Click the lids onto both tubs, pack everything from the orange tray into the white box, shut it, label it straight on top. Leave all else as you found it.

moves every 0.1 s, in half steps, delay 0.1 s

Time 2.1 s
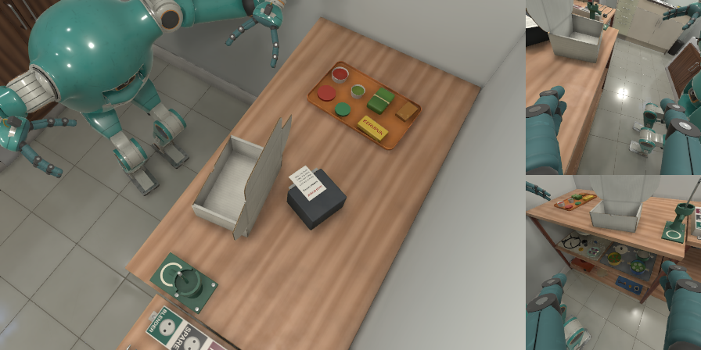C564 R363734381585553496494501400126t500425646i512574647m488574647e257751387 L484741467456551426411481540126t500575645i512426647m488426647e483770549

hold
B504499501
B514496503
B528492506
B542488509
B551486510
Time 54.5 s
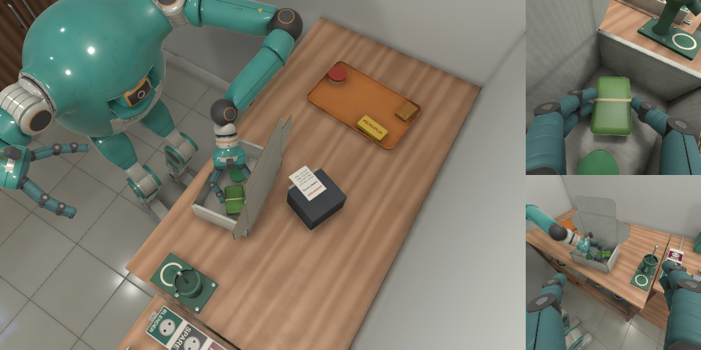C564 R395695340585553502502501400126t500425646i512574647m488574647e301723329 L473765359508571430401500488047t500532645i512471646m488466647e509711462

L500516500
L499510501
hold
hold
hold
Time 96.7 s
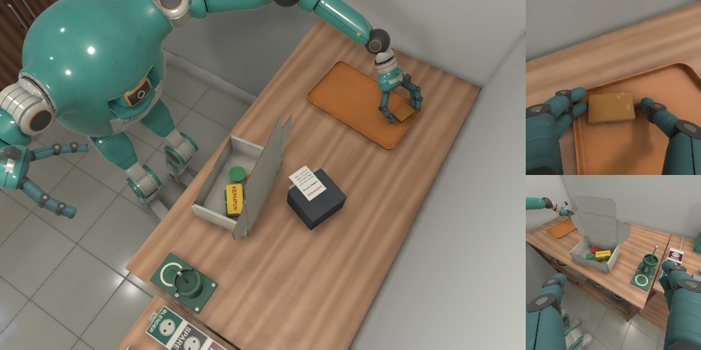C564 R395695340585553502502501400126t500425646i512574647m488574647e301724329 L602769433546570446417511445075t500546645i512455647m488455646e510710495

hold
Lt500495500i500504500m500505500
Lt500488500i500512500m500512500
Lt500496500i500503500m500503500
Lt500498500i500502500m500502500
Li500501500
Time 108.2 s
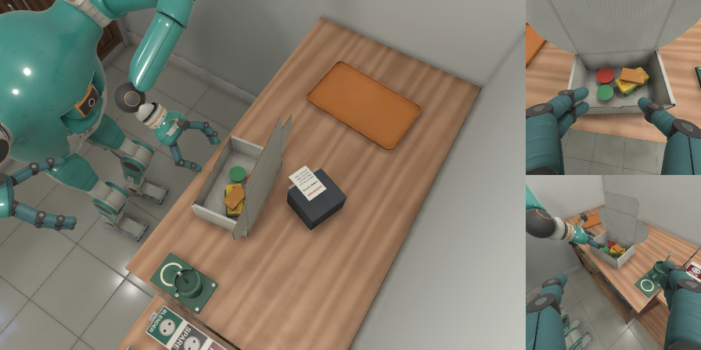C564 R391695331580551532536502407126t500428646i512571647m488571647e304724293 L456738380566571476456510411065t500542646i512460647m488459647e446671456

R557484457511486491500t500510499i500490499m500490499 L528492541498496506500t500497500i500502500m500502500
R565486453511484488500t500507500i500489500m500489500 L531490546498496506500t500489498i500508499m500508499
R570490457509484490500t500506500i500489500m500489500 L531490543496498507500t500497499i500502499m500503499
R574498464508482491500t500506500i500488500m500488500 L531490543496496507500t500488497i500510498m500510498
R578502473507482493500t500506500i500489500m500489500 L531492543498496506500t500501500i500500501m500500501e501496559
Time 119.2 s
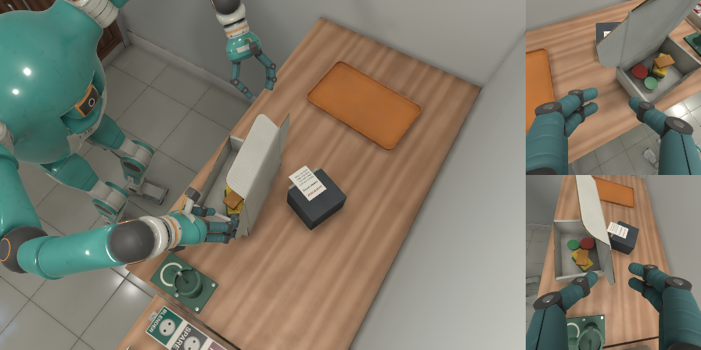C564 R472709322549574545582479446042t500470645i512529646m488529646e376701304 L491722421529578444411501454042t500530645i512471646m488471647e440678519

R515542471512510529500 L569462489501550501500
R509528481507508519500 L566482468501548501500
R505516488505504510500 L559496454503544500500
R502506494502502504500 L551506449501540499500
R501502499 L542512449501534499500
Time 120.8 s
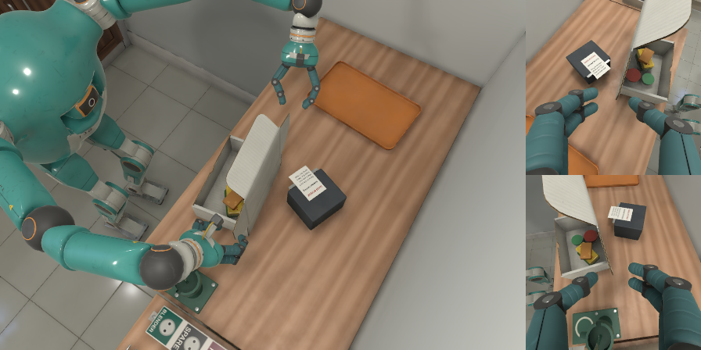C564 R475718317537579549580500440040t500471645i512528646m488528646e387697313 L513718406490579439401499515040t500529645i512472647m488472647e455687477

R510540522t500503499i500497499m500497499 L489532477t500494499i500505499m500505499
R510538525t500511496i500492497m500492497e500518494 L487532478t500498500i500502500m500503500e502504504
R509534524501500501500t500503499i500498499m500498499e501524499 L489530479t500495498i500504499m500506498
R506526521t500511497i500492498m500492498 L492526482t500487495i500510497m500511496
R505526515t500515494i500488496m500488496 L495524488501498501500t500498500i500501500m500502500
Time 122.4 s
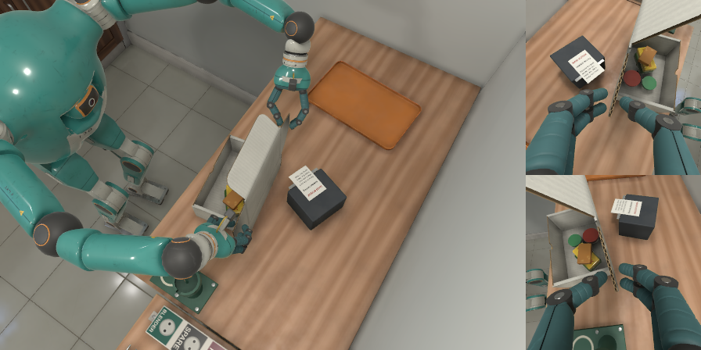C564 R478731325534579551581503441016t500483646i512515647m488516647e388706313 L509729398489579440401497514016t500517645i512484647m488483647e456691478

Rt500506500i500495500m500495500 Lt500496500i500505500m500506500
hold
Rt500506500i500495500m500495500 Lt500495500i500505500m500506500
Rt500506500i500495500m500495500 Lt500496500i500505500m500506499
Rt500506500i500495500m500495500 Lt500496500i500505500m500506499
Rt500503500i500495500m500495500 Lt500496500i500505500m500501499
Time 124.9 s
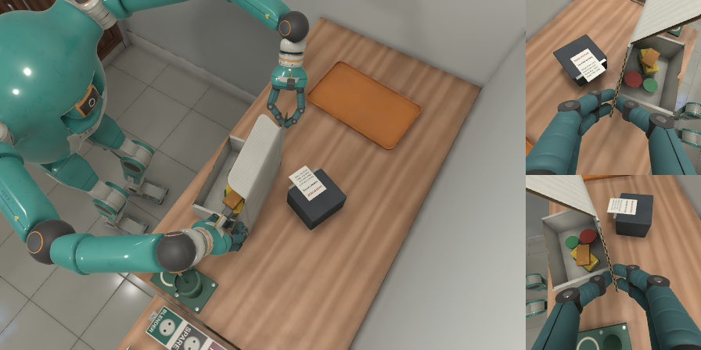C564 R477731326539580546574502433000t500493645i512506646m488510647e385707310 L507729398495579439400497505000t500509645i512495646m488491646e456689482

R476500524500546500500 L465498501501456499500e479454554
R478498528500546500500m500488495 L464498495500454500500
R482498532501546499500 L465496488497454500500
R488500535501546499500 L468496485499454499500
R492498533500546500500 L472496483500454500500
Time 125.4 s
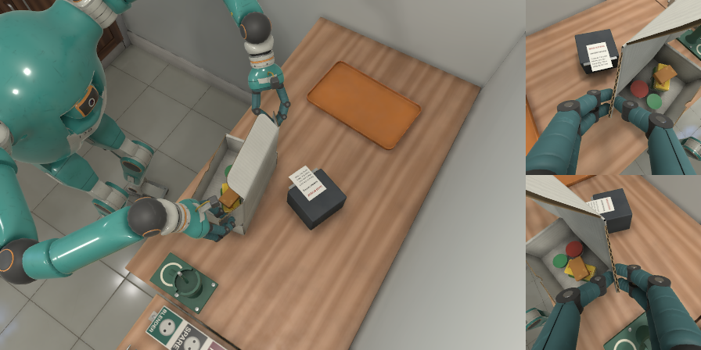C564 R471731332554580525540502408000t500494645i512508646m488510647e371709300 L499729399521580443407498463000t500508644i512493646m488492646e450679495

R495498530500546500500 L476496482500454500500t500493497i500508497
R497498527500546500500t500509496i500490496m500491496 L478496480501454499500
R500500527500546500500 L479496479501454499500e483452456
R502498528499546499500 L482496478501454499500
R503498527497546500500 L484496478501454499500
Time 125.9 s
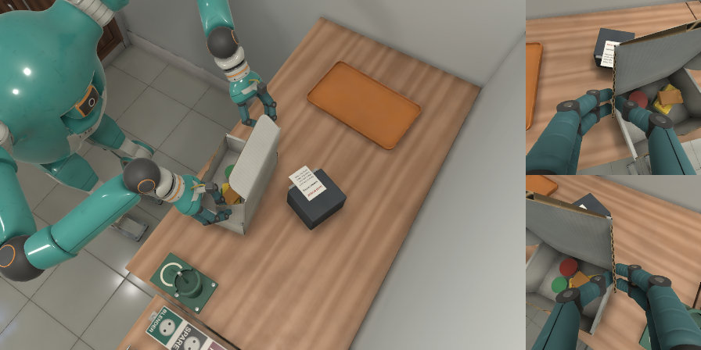C564 R470731338560580500498501400000t500493645i512509646m488509646e373707301 L494729395542580458431499428000t500508645i512493647m488493646e446667489

R505500528499548499500 L486498477500452497500
R503502527498546496500 L484500478500454494500
R492510527493536486500 L474508487495464485500e493490457
R476520527488524474500 L463518497487474472500e499500477
R465532525485514463500 L457528507482486463500i500509496m500507497
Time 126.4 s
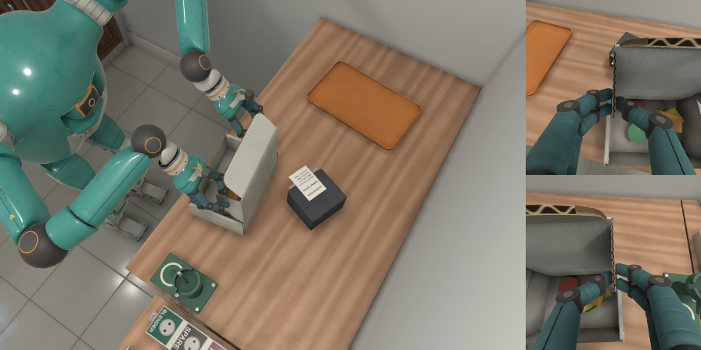C564 R469732344561575474461500408000t500493645i512509646m488508646e382706307 L489731392561575476463500407000t500508645i512493647m488493646e443661475

R460538521483504459500 L455536511482496460500
R461544517483498461500 L461542511483502461500
R468544512485496465500 L468542509485504463500
R478536510488498474500 L476534506490504472500
R488524508492498485500 L486522501493502483500
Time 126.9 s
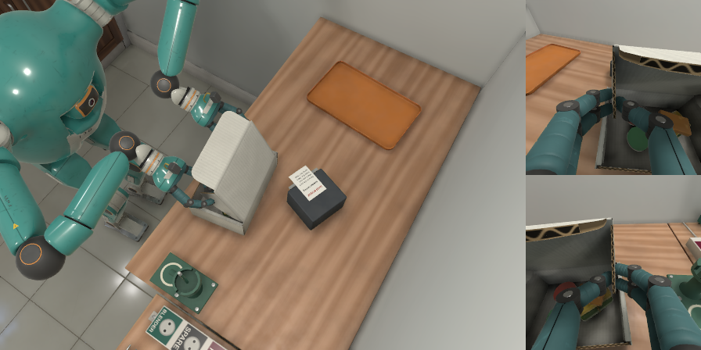C564 R459741348581546464459502409000t500493645i512508646m488508646e376716303 L479739395583546469466498406000t500509645i512492646m488493646e446666471

R496512504495498493500 L494510500498502490500e502508483
R499506501 L499504499
hold
hold
R499502501t500507497i500493498m500494498
R493500505t500503499i500497499m500498499
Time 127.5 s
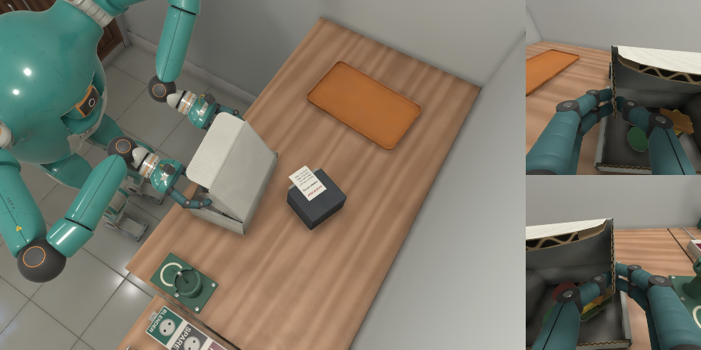C564 R458743349584540464460503409000t500493645i512508646m488508646e375720303 L478741396585540467465498406000t500509645i512492646m488494646e447669468

R486494507t500499500i500501500m500501500
R478490510t500498500i500502500m500502500 Lt500492496i500510496m500506498
R470484513t500497500i500503500m500503500
R461478511501502501500t500495499i500503499m500504499
R460468491507508501500t500487500i500512499m500512499
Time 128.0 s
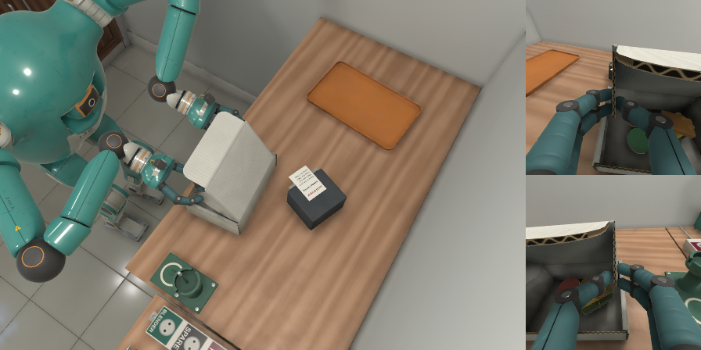C564 R452740352584541464460502409005t500490646i512513647m488512647e375719303 L478741396585540467465498407000t500509645i512493646m488493646e447669468

R463458467514514499500t500479500i500521499m500522499
R467444450525520498500t500474500i500524500m500527500e460460476
R473436449533524499500t500476500i500522500m500523500
R491434468537528498500m500513500e493458496
R506436490540532498500e520452510
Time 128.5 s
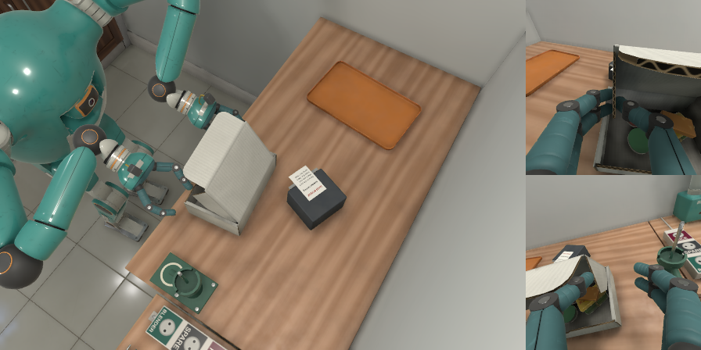C564 R443726342578548460445521419061t500461646i512538646m488540646e368711298 L478741396585540467465498407000t500509645i512493646m488493646e447668468

R519438509541532496500t500495499i500503500e537440525
R525440520541532496500e540432530
R528446525541532499500t500498500e540432536
R530450529541530499500e539440537
R532458539541530496500t500501500e536444540 Le500500497
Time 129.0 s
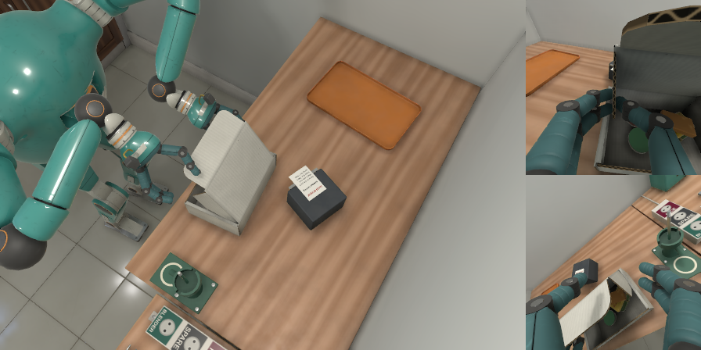C564 R448710346567562459426548452071t500455645i512543646m488543646e376695304 L478741396585540467465498407000t500509645i512493646m488493646e447668468

R534468549541530496500t500501500e535446545
R539478564541530496500e539442556
R542490577541530496500e541446563
R542498585540530498500e542458567
R542502588540530498500e548480569
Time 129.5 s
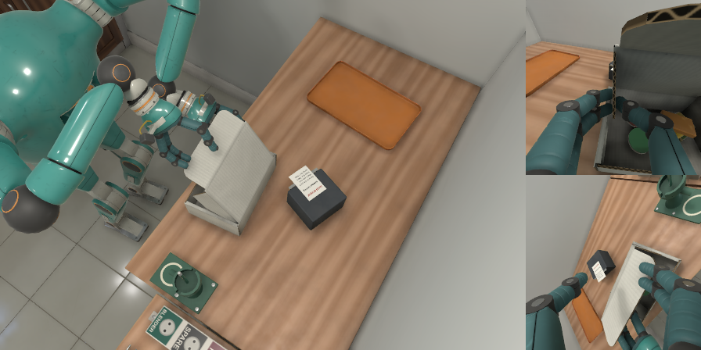C564 R458704363558575467420560496070t500456645i512543646m488543646e386680318 L478741396585540467465498406000t500509645i512493646m488493646e447668467

R540504581535526496500
R536504571532522497500
R524504551524516497500
R515502532514510499500
R507500514
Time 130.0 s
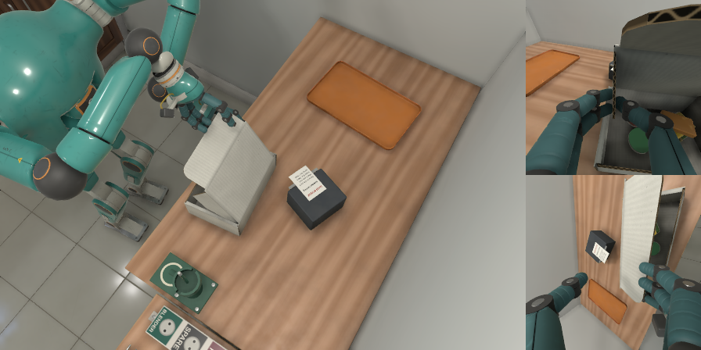C564 R467706382553582478423557529070t500456645i512543646m488543646e397679333 L478741396585540467465498407000t500509645i512493646m488493646e447668468

R502500504501500499500
hold
hold
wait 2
R501502499
hold
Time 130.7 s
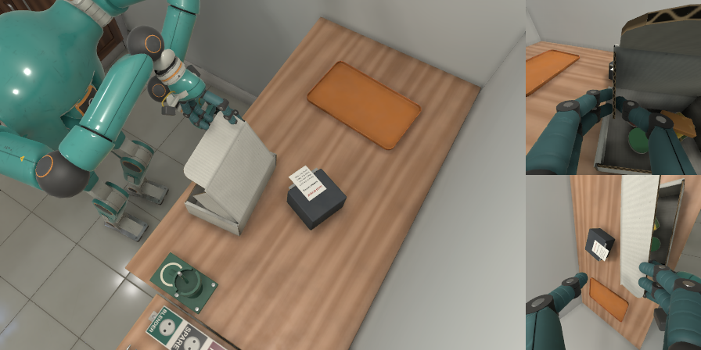C564 R467706383553582478424557531070t500456645i512543646m488543646e398679335 L478741396585540467465498407000t500509645i512493646m488493646e447668468

hold
hold
R499490501500504500500
R496484504500506500500e496478510
R497494503500506500500e493476507
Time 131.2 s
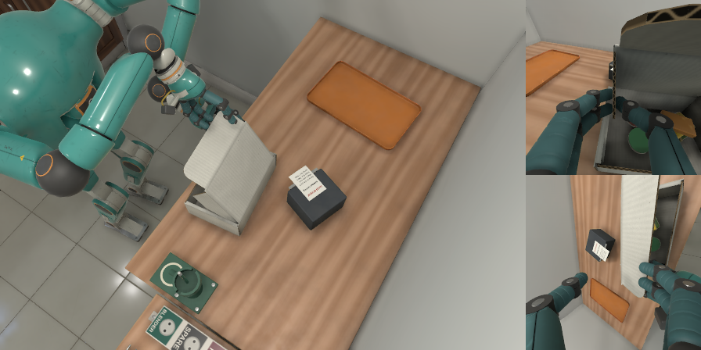C564 R467704383553582477425557532070t500456645i512543646m488543646e398679335 L478741396585540467465498407000t500509645i512493646m488493646e447668468

R501512499e496488502
R504520498e498502496
R504516498
hold
R501504499
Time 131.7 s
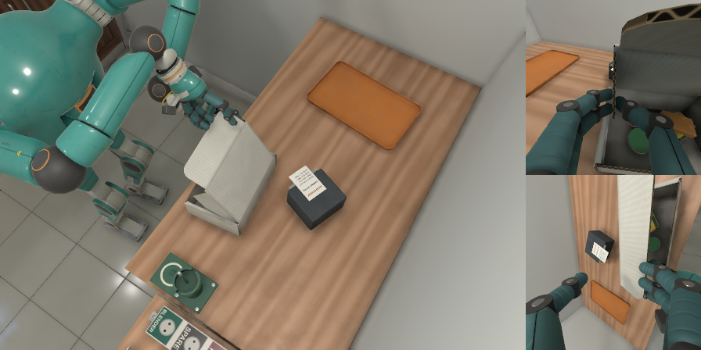C564 R467707383552582476425557533070t500456645i512543646m488543646e397676336 L478741396585540467465498407000t500509645i512493646m488493646e447668467

hold
hold
R501506499
R501512499
hold
R503504500
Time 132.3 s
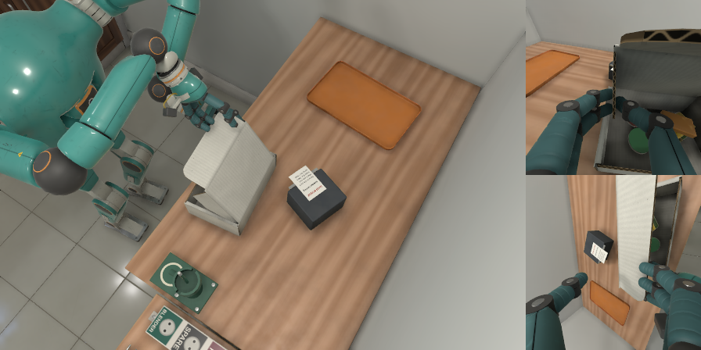C564 R467709383552582476425557533070t500456645i512543646m488543646e397677335 L478741396585540467465498407000t500509645i512493646m488493646e447668467

hold
hold
R501506499
R501510499
R501510499
R501504499
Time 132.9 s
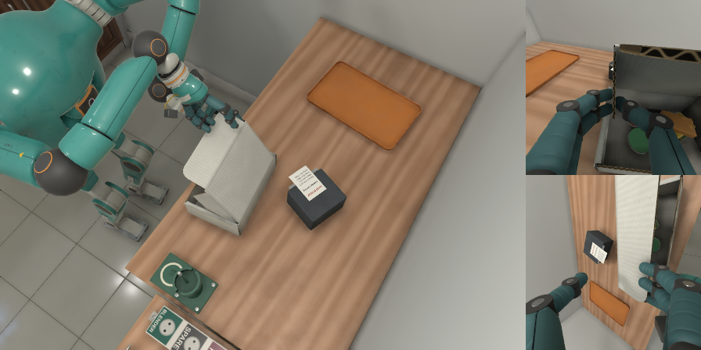C564 R468710383552582476425557533070t500456645i512543646m488543646e398678335 L478741396585540467465498407000t500509645i512493646m488493646e447668467

hold
hold
R501506499
R503510497
R501510499
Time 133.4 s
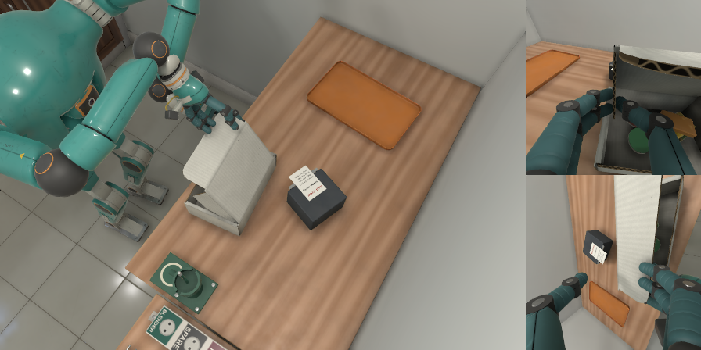C564 R468711383552582476425557533070t500456645i512543646m488543646e398678335 L478741396585540467465498407000t500509645i512493646m488493646e447668467

hold
hold
hold
R500508500
R499516501m500500501
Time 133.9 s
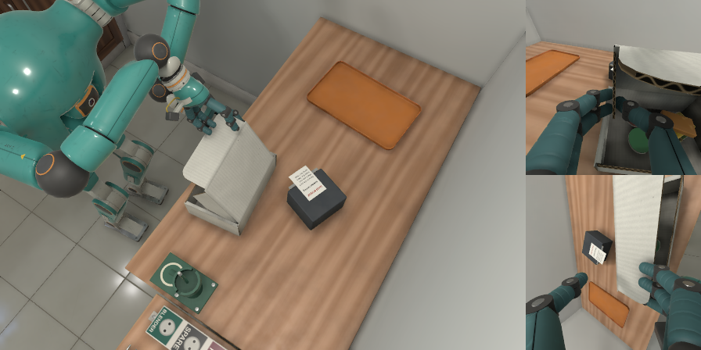C564 R468712383552582476425557533070t500456645i512543646m488543646e398679335 L478741396585540467465498407000t500509645i512493646m488493646e447668467

R499518501
R499516501
hold
hold
R501502499m500502500
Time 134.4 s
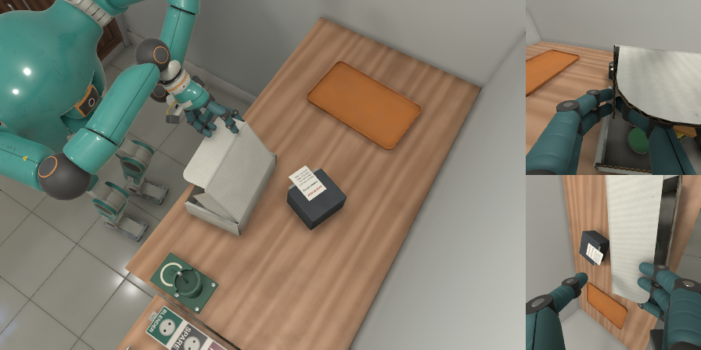C564 R468715383552582476425557533070t500456645i512543646m488542647e398681334 L478741396585540467465498407000t500509645i512493646m488493646e447668467

hold
R501500499
R499492499
R496484502m500502500
R490484505
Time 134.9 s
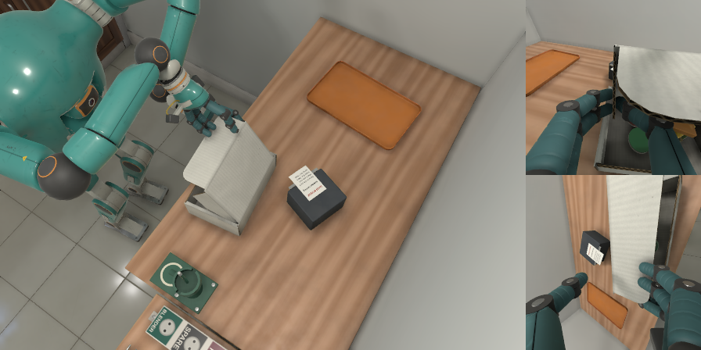C564 R467714383552582476425557534070t500456645i512543646m488542647e398680334 L478741396585540467465498407000t500509645i512493646m488493646e447668467

R486492507m500502500
R489504504m500502500
R496516502
R499522501
R500520500
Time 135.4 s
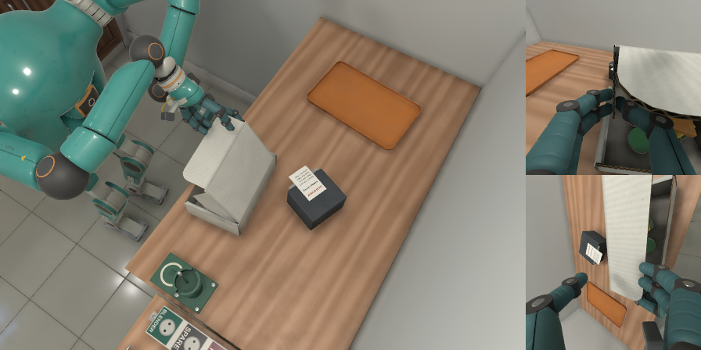C564 R465715385552582476425557533070t500456645i512543646m488543647e398680334 L478741396585540467465498407000t500509645i512493646m488493646e447668467

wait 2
R500502500
hold
Rm500502499
hold
Lt500496498i500504498m500503498
Rm500502500 Lt500499500i500501500m500501500
Rm500501500 Lt500501500i500498500m500498500
R501500499m500499500 Lt500503500i500497500m500497500
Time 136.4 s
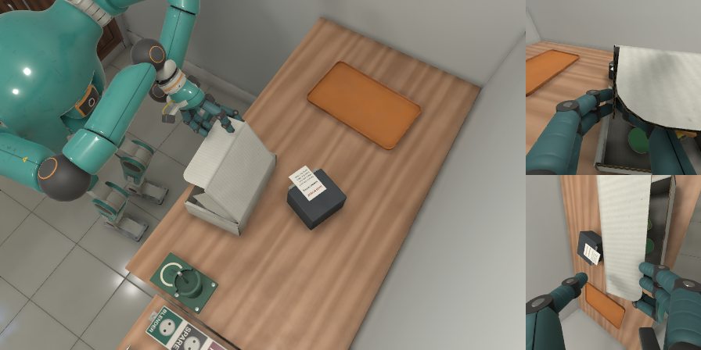C564 R465717385552582476425557533071t500456645i512542646m488544646e398681334 L478741396585541467465498407000t500509645i512492646m488493646e447668467

Lt500504500i500496500m500496500
Lt500508500i500492500m500491500
Ri500501501m500499501 Li500491500m500490500
Lt500505500i500493500m500491499
Ri500502501 Li500497500m500494499
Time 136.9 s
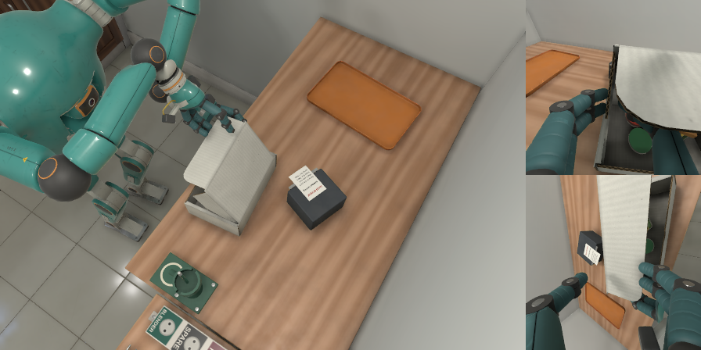C564 R465717385552582476425557533070t500456645i512542646m488543646e398681334 L478741395585541467465498407015t500516645i512485646m488484647e447668467

Lm500499500
Lt500501500m500502500
L499500501m500503501
Ri500502500 L490500505
L479498508499500501500
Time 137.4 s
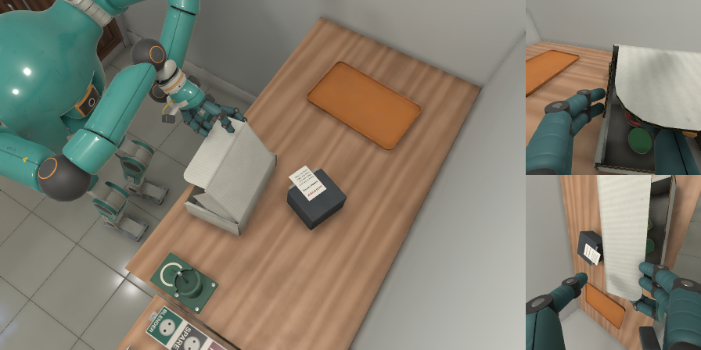C564 R465716385552582476425557534070t500456645i512543647m488543647e398681334 L477741396585541467465498407021t500519645i512481646m488481646e447668467

L468494515
Ri500502499 L456494520500500503500
L461494529501504508500
L478498540498510520500
L505504552496514531500
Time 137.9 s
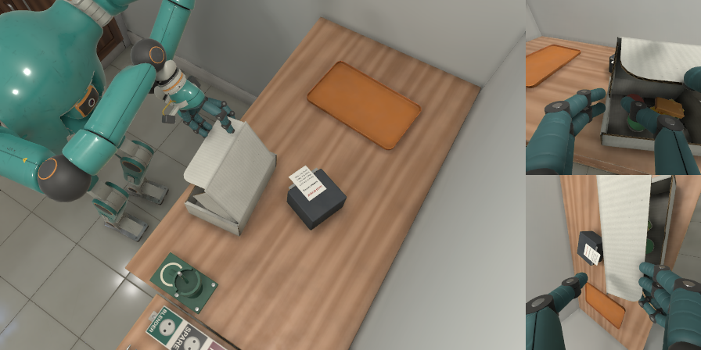C564 R465717384552582476425557534071t500456645i512543646m488544647e398681334 L468740401582545465462496407020t500519645i512481646m488482647e447667470

L529510561497518543500
L550506555497522546500e474530672
L568496541496522544500e472540638
Ri500501500 L582484522495518536500e479526578
Ri500499500 L589466493496512520500e495502512
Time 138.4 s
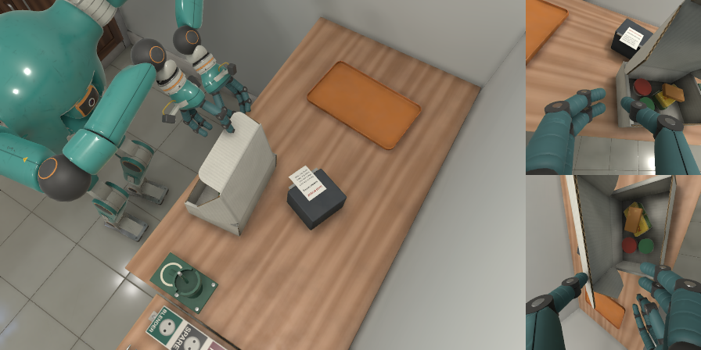C564 R465717385552582476425557533071t500456645i512544646m488543647e398681334 L479741414553569451453476415020t500519645i512481646m488482647e442671509

L593460470498506511500
L592464453499506513500
L583474440500508516500
L563492420499510523500
L541512405498514530500
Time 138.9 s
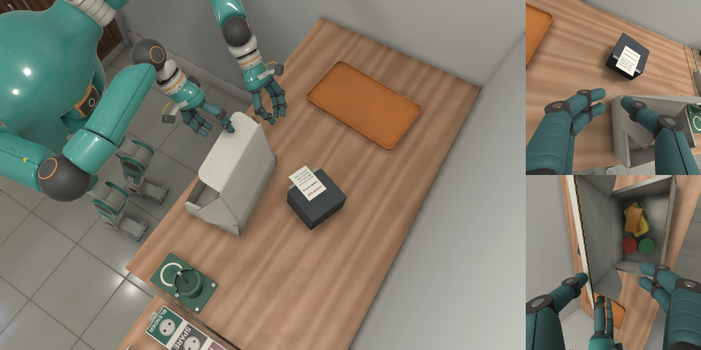C564 R465717385552582476425557533071t500456645i512543646m488543647e398681334 L502732403538575445451466420020t500519645i512481646m488482647e445671501

L518528398495516533500
L504536399495516533500
L495538403495514530500
L490542411496510523500
L484544424498506514500
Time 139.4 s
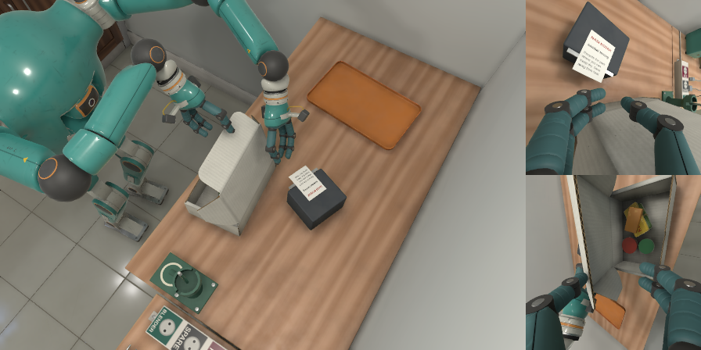C564 R465717384552582476425557533071t500456645i512543646m488543647e398681334 L504741375506579439452449429020t500519645i512481646m488482647e455688472

L481544437498502506500
L480546445499500501500
L479542457
L480532474
L483522493
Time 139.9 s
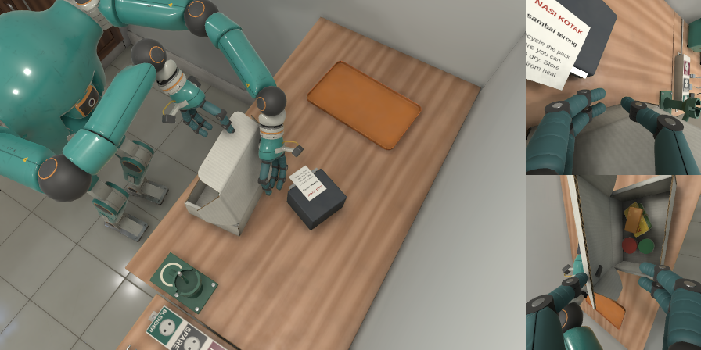C564 R465717384552582476425557534071t500456645i512543646m488543647e398681334 L499752360501579439453446430020t500519645i512481646m488482647e454698456

L483518504
L488514505
L492512503
L497506500
hold
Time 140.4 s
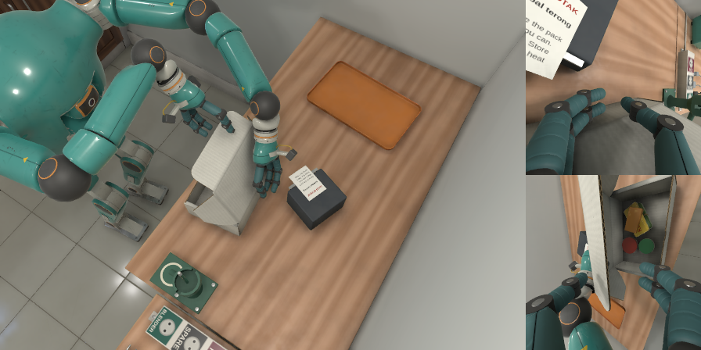C564 R465717385552582476425557533071t500456645i512543646m488543647e398681334 L496756361501579439454446430020t500519645i512481646m488482647e455698458

hold
R487488497t500507500i500493500m500494499 L507488498t500508501i500493501m500493500
R474474493t500512500i500488500m500488499 L517470499t500511501i500490501m500489500
R461460490497496500500t500512500i500488500m500488500 L525450514t500510500i500490500e496476502
R452452487492490501500t500502500i500498500m500498500 L528440535
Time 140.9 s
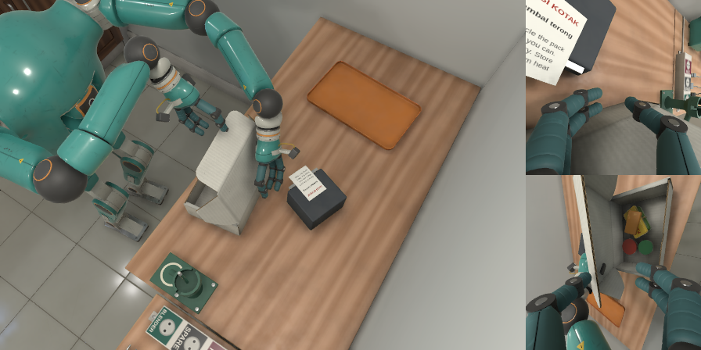C564 R461713383552582476425557533056t500463645i512536646m488536646e397680332 L498752361501579439454446430034t500526646i512475647m488475647e454698457

R448444489482476500500t500510498i500492499m500492499e457446476 L534430552500502497500
R448442486473464500500t500502500i500499500m500499500e450440478 L536430562501504493500i500499500
R449440485469460502500t500511498i500492499m500491499e453454475 L531430570499506483500
R449444482467458501500t500499501i500499501m500499501e456466474 L524436575500510473500
R449446479467458501500t500506500i500495500m500495500 L516440581502512467500
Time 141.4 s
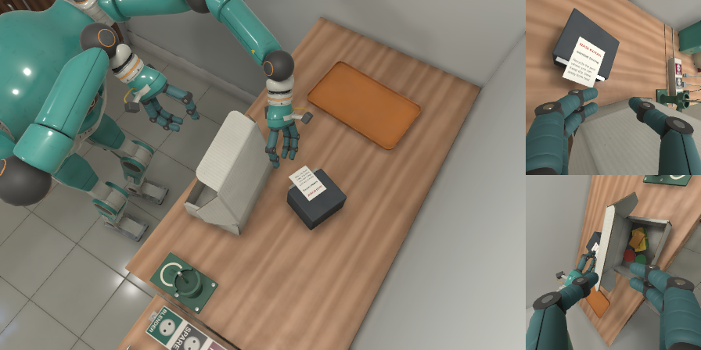C564 R448698379560576475421561498039t500473644i512529646m488528646e386668326 L506734377506578438446450432042t500530645i512471647m488471647e455689467

R449448473467460501500t500496501i500501501m500501501 L507442583503514463500
R447452466467460501500m500501500 L491446586503514463500
R448460459467458501500 L477452584503512463500
R457478446466458502500 L457462579505510459500
R466498435466458502500 L436476572506510457500e450464605
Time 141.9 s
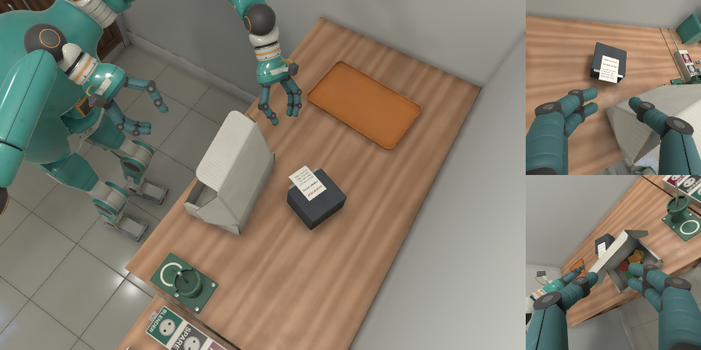C564 R434685371569569479432553450041t500470645i512529647m488528646e372663316 L505719399526574439426475438042t500530645i512471647m488471647e450677494

R482524436467458501500 L417496555506510460500
R496544438467458501500 L406516537508510461500
R511558443466460502500 L411534520509508463500
R518560449466460502500 L425540503509508465500
R524566455466458499500 L449536495507506474500
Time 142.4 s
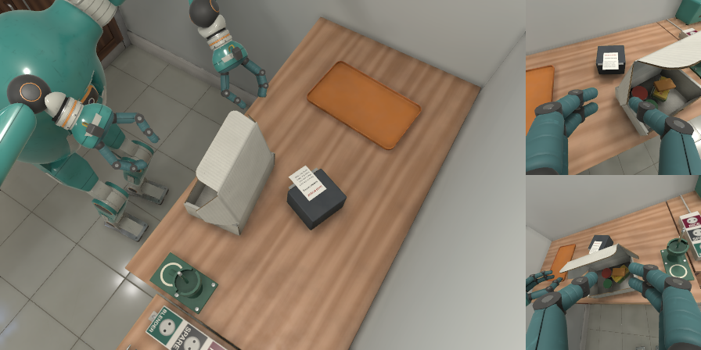C564 R432694354576564487458532415042t500470645i512529647m488529646e353674300 L483722411548564441418509443042t500530645i512471647m488471647e439672516

R526566459466458499500 L474524493503502484500
R527568463466458502500 L488512495
R529568467466458502500 L497504497
R531568468467458501500
R531568468467458501500
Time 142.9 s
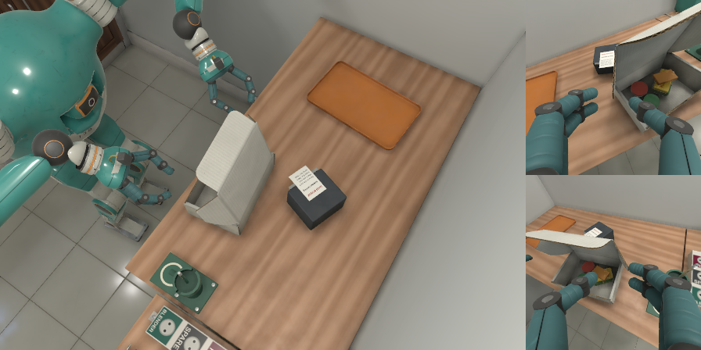C564 R440712344579561498496502400042t500470645i512529647m488529646e341685293 L478726410554560441419519445042t500530645i512471647m488471647e440674516

R531564471467462501500
R527556476470466500500
R520542483479474500500
R512524489487484499500
R507512495
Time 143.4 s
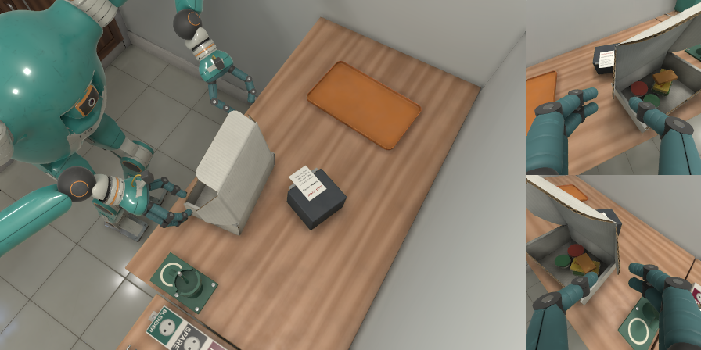C564 R447727338578562507526478406042t500470645i512529647m488529646e339691291 L478726410554561441419519445042t500530645i512471647m488471647e440674516

hold
hold
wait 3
R499498501
hold
R499500501
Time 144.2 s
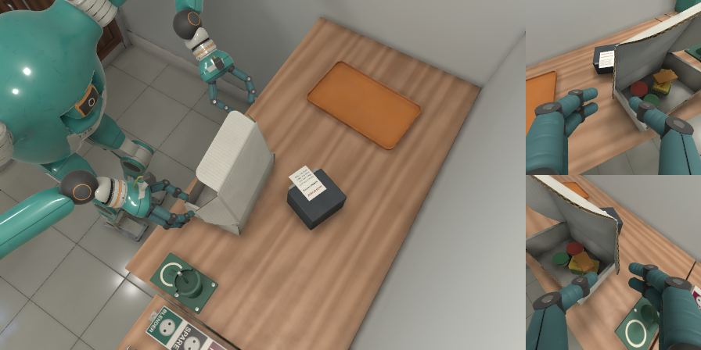C564 R447728338578562507527477406042t500470645i512529647m488529646e339691291 L478726410554561441419519445042t500530645i512471647m488471647e440674516

hold
hold
R511500494502500504500t500503500i500496500m500496500 L507502493503504503500t500496500i500504500m500505500
R522502490505500507500t500511500i500488500m500488500 L513504485503504505500t500489500i500512500m500513500e503486481
R529508491t500511500i500488500 L520508480503504505500t500489500i500512500e508490475
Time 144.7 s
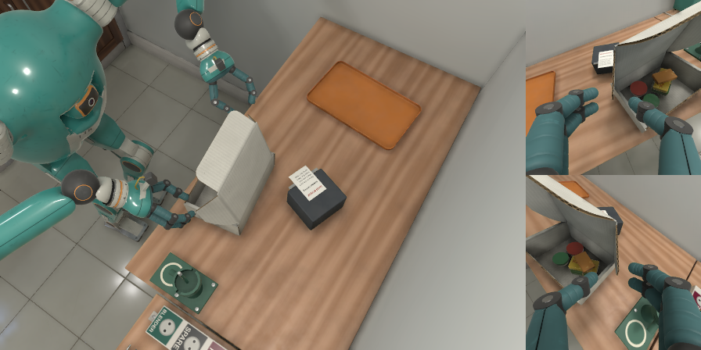C564 R448727337577563508527478406039t500471645i512527647m488527646e340691291 L479727409552562441417519447039t500528645i512473647m488473647e440674515

R531516495503500503500t500505500i500499500m500497500 L520514478t500498499i500502499m500503499e513498474
R531520498t500506498i500494498m500495498 L520520478t500490497i500508498m500508497
R527524503t500502500i500497500m500497500 L519524479t500499500i500501500m500502500
R521518503t500505499i500494499m500495499 L515520484500500500500t500490497i500509498m500509498
R517514502t500512496i500490497m500490497 L511514488t500485494i500513496m500513496
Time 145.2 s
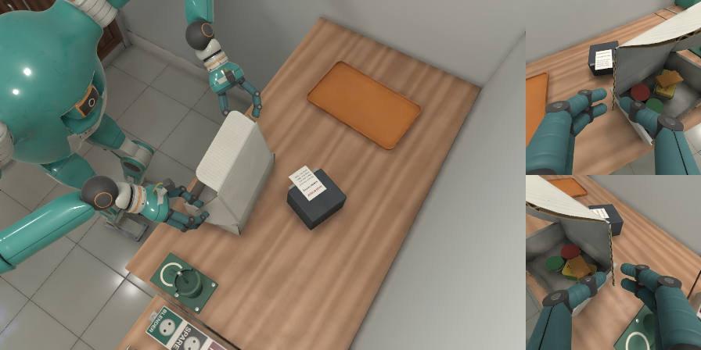C564 R456732337576565509528481406018t500482644i512517646m488517646e347694292 L484731403550564441416518448017t500517644i512483646m488484646e444673508

R508508499t500501501i500499501m500499501 L505506494t500501501i500501500m500501500
Rt500503499i500496499m500497499e503494503 Lt500496499i500504499m500503499
Rt500495503i500504502m500504502 Lt500510505i500493503m500492503
Lt500506503
Rt500500502i500498501m500499502 Lt500502503i500500502m500500502
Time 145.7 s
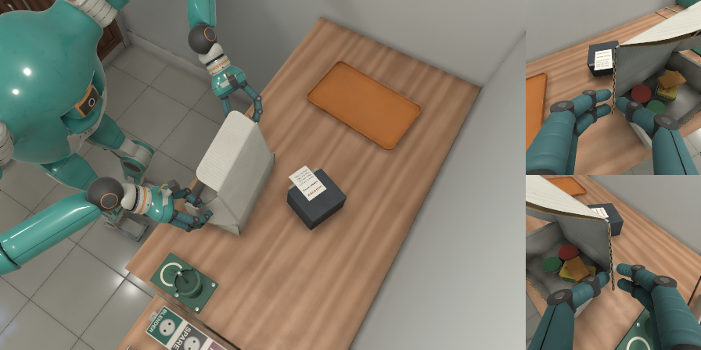C564 R458734337576565509528481406011t500486644i512513646m488513645e349694292 L485733402550564441416517448009t500514644i512488645m488488645e445674506

Rt500504501m500497501 Lt500497501
Rt500505500i500495500m500495500 Lt500495500i500504500m500505500
Rt500506500i500495500m500494500 Lt500494500i500505500m500505500
Rt500506500i500495500m500494500 Lt500494500i500505500m500505500
Rt500505500i500495500m500495500 Lt500495500i500505500m500505500
